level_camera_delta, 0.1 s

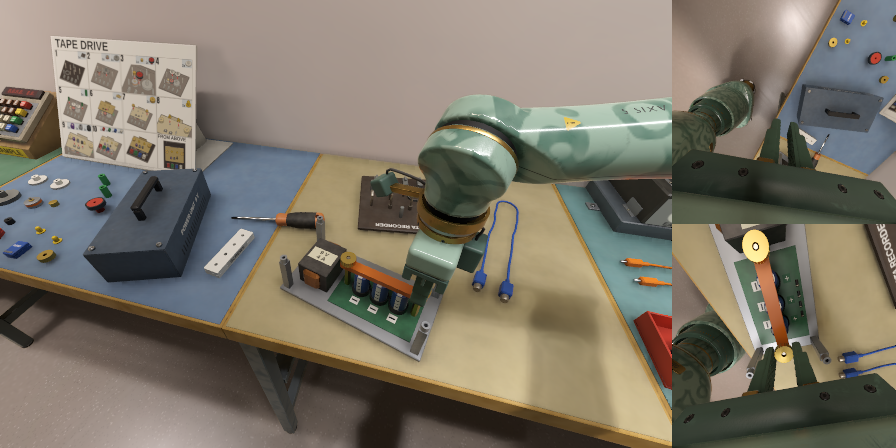R 120 334 229, 0 100 0, 49 0 87, 23. L -361 132 236, 0 100 0, 0 0 100, 12. Base. Head 0 43. Camera 1255, 0 68 73, 100 0 0

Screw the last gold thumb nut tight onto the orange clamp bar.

R500500501500557500494 L500500500 B500500500
